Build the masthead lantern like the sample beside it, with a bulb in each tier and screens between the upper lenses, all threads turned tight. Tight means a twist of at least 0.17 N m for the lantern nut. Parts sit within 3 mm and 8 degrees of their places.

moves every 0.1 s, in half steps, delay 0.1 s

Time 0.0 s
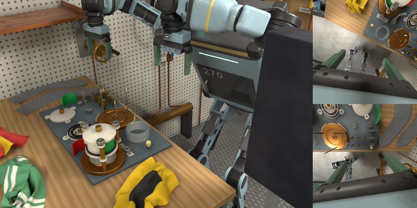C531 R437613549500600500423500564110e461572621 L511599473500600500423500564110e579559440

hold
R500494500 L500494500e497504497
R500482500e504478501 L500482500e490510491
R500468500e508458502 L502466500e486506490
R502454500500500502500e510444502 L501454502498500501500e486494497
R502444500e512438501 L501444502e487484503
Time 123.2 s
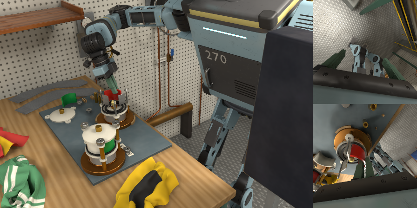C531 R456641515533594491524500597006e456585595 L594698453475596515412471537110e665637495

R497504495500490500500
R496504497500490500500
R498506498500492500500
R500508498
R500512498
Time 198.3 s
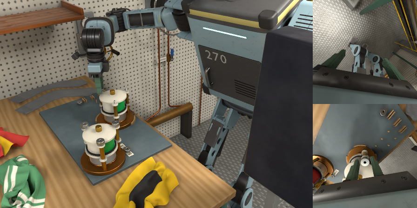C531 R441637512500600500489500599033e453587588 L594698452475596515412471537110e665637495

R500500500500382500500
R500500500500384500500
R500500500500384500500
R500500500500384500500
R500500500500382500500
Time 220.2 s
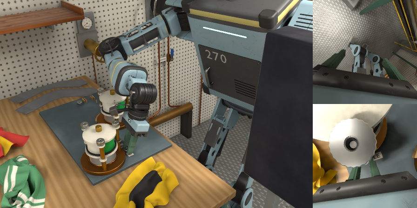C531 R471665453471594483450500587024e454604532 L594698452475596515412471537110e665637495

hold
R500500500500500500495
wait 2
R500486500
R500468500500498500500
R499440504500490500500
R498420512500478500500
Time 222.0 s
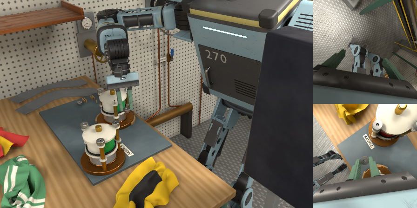C531 R470638477512594467407500464024e447584569 L594698452475596515412471537110e665637495

R497486558502410500500
R497486562502406500500
R495488564500404500500e502488514
R492486566500404500500
R492486566500402500500
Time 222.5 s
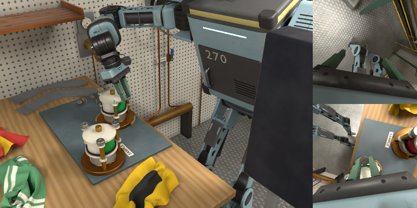C531 R469634494532594488465500406024e449581577 L594698453475596515412471537110e665637495

R490484567500402502500
R488486565500404500500e501488506
R489488559500414500500e501482504
R491492547500428500500
R493502531500454500500
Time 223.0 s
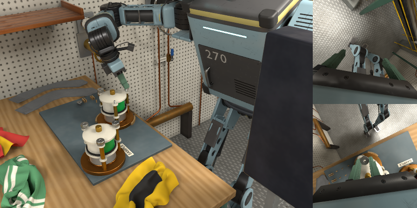C531 R467630511530594516547500412024e449579579 L594698452475596515412471537110e665637495

R496508516500476500500
hold
hold
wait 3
R500502500
R500504500
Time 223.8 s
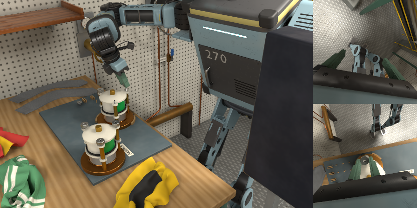C531 R466631514527594520561500421024e449579579 L594698453475596515412471537110e665637495

R500508500
R500510500500500502500
R500510498
R500510500
R500510500
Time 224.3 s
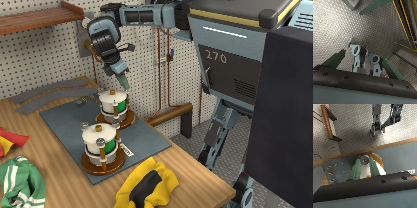C531 R466633513526594520561500421024e449579579 L594698453475596515412471537110e665637495

R500510500
R500510498
R500508498
hold
R500500500
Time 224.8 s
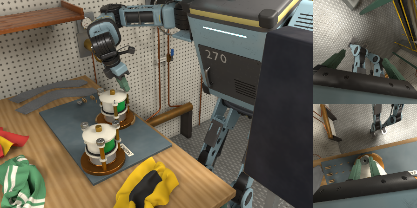C531 R466636514526594520561500421024e449580579 L594698453475596515412471537110e665637495

hold
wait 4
R500500498500500500510
hold
hold
hold
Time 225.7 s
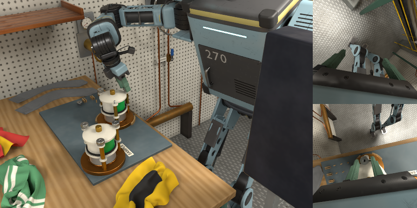C531 R466636513526594520561500421034e449580579 L594698452475596515412471537110e665637495

R500500500497500504500
R502500500490500511500
R502502502483500520500
R502502502478500529500
R502502502477500531500
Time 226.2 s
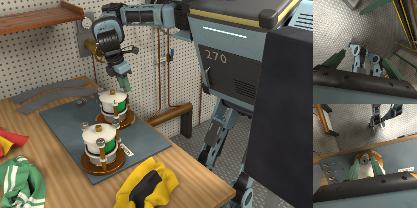C531 R466636513516598512561500421034e450580583 L594698452475596515412471537110e665637495

R502500500480500525500
R500500500488500514500
R498500500495500507500
R498500500498500502500
hold
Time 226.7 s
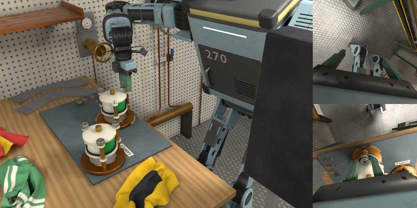C531 R466636514499600500561500420034e453579589 L594698453475596515412471537110e665637495

hold
R500500500500530500486
R500500500500564500500
R500500500500590500500
R502500498500606500500
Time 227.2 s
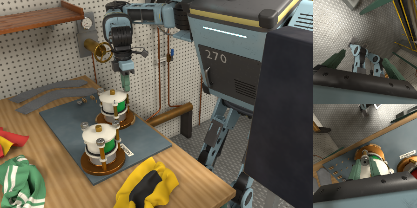C531 R466636514499600499534500406024e453579590 L594698453475596515412471537110e665637495

R502500498500614500500e498496498
R502500498500616500494
R502500498500616500500
R502500498498616500500
R502500498498616500500
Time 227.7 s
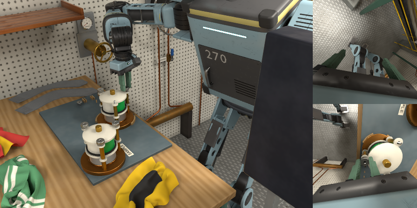C531 R466636514499600500435499424024e453579590 L594698453475596515412471537110e665637495

R502500498498614500500e500496500
R502500498500616500500
R502500498500616500500
R502500498498616500500
R502500498498616500500
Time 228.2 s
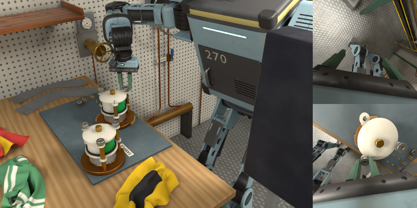C531 R466636514499600500402499521024e453580589 L594698453475596515412471537110e665637495

R500500498498616500500
R500500498500614500500e498496498
R500500498500614500500
R500500498498616500500
R500500498498616500500
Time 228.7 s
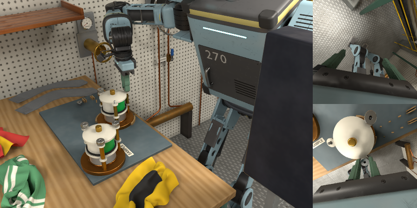C531 R466636514499600500461500592024e453580589 L594698453475596515412471537110e665637495

R500500498498616500500
R500500498498616500500e502498500
R500500498500614500500
R500500498500600500500
R500500498498578500500
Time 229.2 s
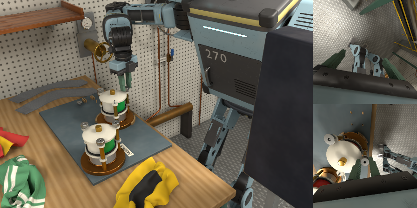C531 R466636514500600500568500573024e453580590 L594698452475596515412471537110e665636495

R500500498498546500500
hold
hold
hold
R502500500500468500510
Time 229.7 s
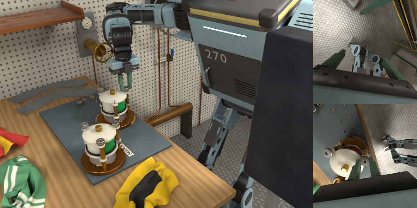C531 R466636514500600500586500551024e453581590 L594698453475596515412471537110e665637495

R502500500500434500509
R500500500500408500500e498494500
R498500500500392500500
R500500500500384500500
R500498500500382500500
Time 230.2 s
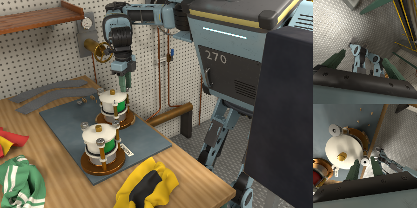C531 R466636514500600500530500595033e453580590 L594698453475596515412471537110e665637495

R500500500500384500500
R500500500500384500500e500494500
R500500500500382500500
R500500500500382500500
R500502500500384500500
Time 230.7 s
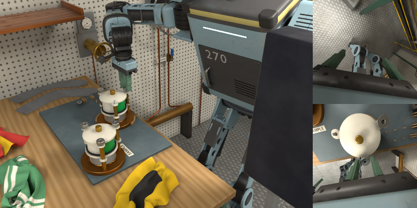C531 R466636514500600500430500571033e453580590 L594698452475596515412471537110e665637495

R500500500500382500500
R500500500500382500500e500494500
R500500500500382500500
R500500500500384500500
R500502500500384500500
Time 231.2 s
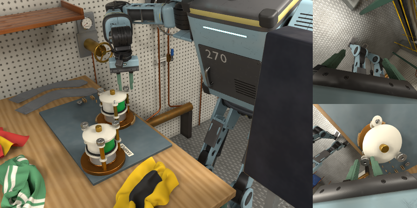C531 R466636514500600499404500472033e453579590 L594698452475596515412471537110e665637495

R500500500500382500500
R500500500500382500500
R500500500500384500500e498492498
R500500500500384500500
R500498500500382500500
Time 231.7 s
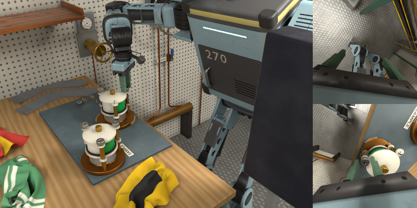C531 R466637514500600500479500402033e453579590 L594698453475596515412471537110e665637495

R500498500500382500500
R500500500500382500500
R500502500500384500500
R500500500500384500500
R500500500498386500500e502492502
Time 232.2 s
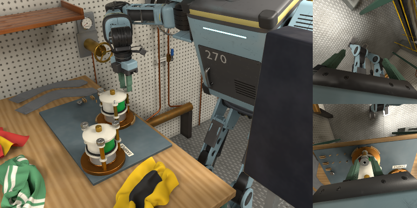C531 R466637514500600500577500436033e453580589 L594698452475596515412471537110e665637495

R500500500498398500500
R500500500500424500487
R500500500500484500500
R500500500500546500500
R502500500500588500500
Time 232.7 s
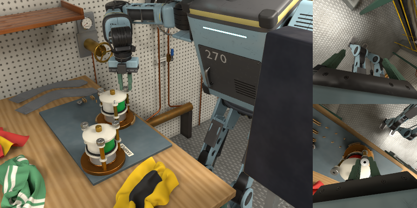C531 R466636514500600499599500485024e453579590 L594698452475596515412471537110e665637495

R502500500500608500500
R502500500500618500495
R502500500500620500500e500498502
R502500500500618500500
R502500500500616500500
